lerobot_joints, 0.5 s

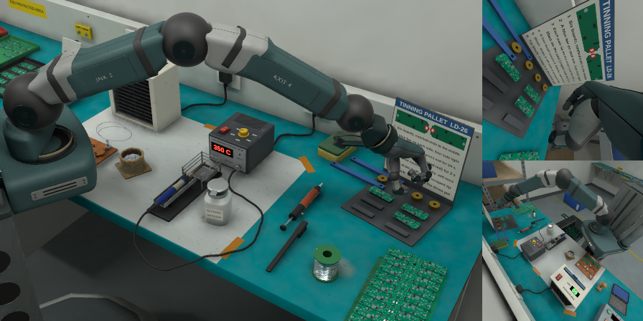R joints 31 60 61 12 -45, 727 -410 109, 4 -52 -85, 100 7 0, 15, tips 18 26 107, 17 68 107, 6 44 74. Torso joints 574. Base. Camera -66 -1095 917, 38 71 -60, 88 -48 0
{"j1.pos": 30.6, "j2.pos": 59.7, "j3.pos": 61.3, "j4.pos": 11.7, "j5.pos": -45.4, "grip.pos": 15, "thumb_x.pos": 17.6, "thumb_y.pos": 26.1, "thumb_z.pos": 106.8, "index_x.pos": 17.2, "index_y.pos": 67.8, "index_z.pos": 107.5, "middle_x.pos": 6.1, "middle_y.pos": 43.6, "middle_z.pos": 74.2, "t1.pos": 573.5, "forward.pos": 0.0, "left.pos": 0.0, "turn_left.pos": 0.0}

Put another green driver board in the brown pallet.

{"j1.pos": 30.3, "j2.pos": 64.1, "j3.pos": 59.2, "j4.pos": 9.5, "j5.pos": -45.9, "grip.pos": 15, "thumb_x.pos": 17.6, "thumb_y.pos": 25.5, "thumb_z.pos": 106.5, "index_x.pos": 16.8, "index_y.pos": 67.8, "index_z.pos": 107.4, "middle_x.pos": 6.1, "middle_y.pos": 43.7, "middle_z.pos": 73.6, "t1.pos": 573.6, "forward.pos": 0.2, "left.pos": 0.0, "turn_left.pos": 0.0}
